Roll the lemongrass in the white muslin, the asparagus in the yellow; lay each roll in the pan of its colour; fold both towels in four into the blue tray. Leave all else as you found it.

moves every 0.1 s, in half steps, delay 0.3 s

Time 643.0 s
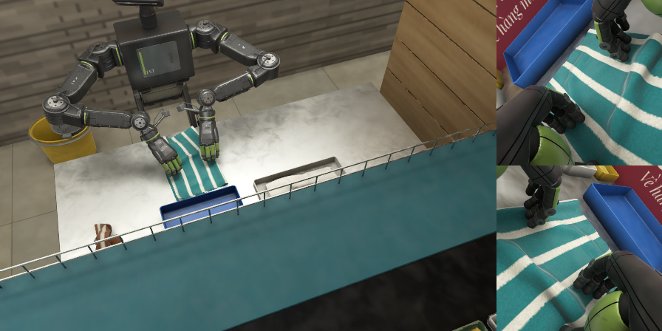C550 R414819520502600499574498433049t515515625i521578625m504578625r488579622l473581609e319756538 L447819537500600498497502600050t515485624i521421625m504421626r487420622l472419609e512765604

R499500502
R499504502 L499502502
R499506502 L499506502
R499506502 L499508502
R499508502 L499506502
L501508503m500500499
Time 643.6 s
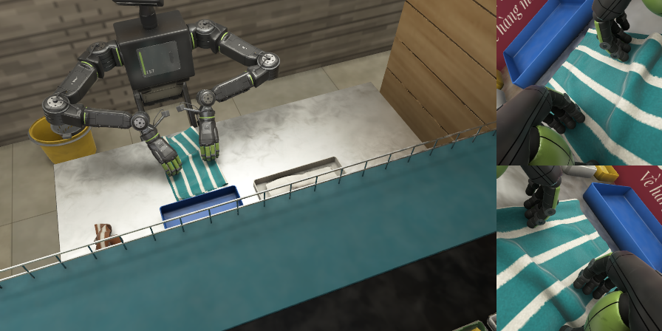C550 R413820520502600499574498433049t515515625i521578625m504578625r488579622l473581609e319756538 L447820537500600498497502600050t515485624i521421625m504421626r487420622l472419609e511765604

hold
hold
L502506501
R499508502
hold
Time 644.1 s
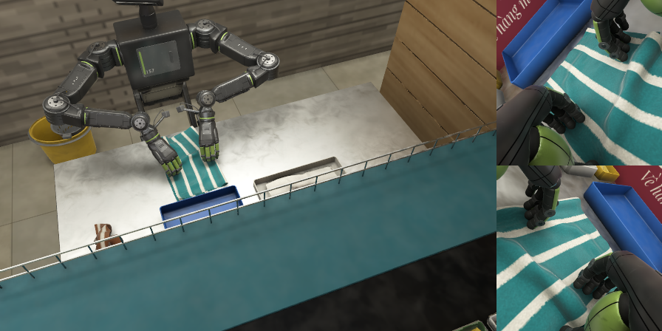C550 R413820520502600499574498433049t515515624i521578625m504578625r488579622l473581609e319756538 L446820537500600498497502600049t515485624i521421625m504421625r487420622l472419609e511765604

L501506503t500499500
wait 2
L501506503500500500500
R499508502501500503500 L501506503503500499500i499500500
Rt501501499
R499506502
Lm500500501
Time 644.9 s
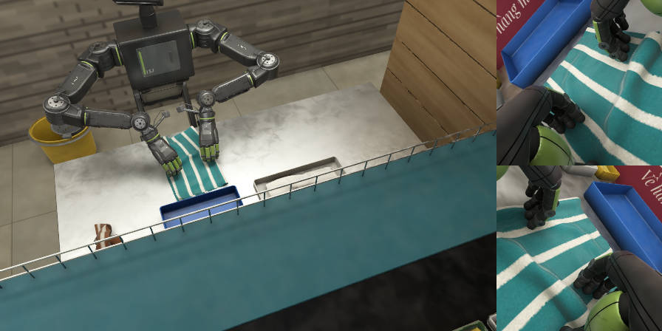C550 R414820520501600499574499433049t515514624i521578625m504578625r488579622l473581609e319756538 L446820537500600499497501600050t515485624i521421625m504421625r487420622l472419609e511765604

Rt500501500i500501500
R499506502t500501501m499501501
Lm501500500
Li501500500
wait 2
Rt501505500i500498500m500499500r500494500l500494500 Lt500495500i500503500m500501500r500506500l501506500
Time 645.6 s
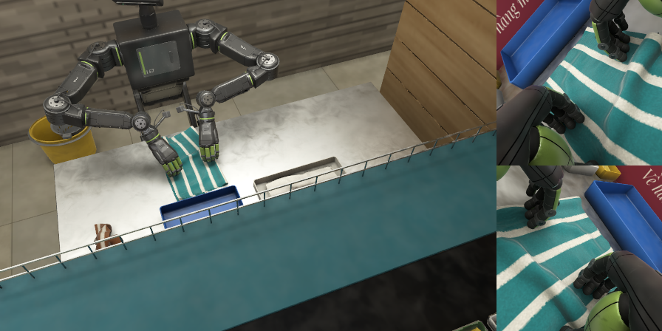C550 R414820520500600500574499433049t515515624i521579625m504578625r488579622l473581609e320756537 L446820537500600499497501600049t515485624i521421625m504421625r487420622l472419609e511765603

Rt501515498i500493499m501496499 L501508503t501484498i499508499m500504499
Rt502524496i500488499m501494499 Lt502475495i499513498m500507499l500504500
Rt502522495i500489498m500493499r500497500l500497500 L501506503t502478495i500512498m500507499r500504500l500503500
Rt501515496i500490498m500493499r499495500l500495500 Li500510499m500507500r500505500l500505500
R496506503t500502500i499495500m500495500r499493500l500494500 L502506505t499499501i500505500r500506500l500506500
Rt499495502i500499501m500497501r500494500l500494500 L502506505t499505503r500506500l500506500
R495506502t499493503r500495500l500496500 Lt499507503i500501501r500505500l500505500
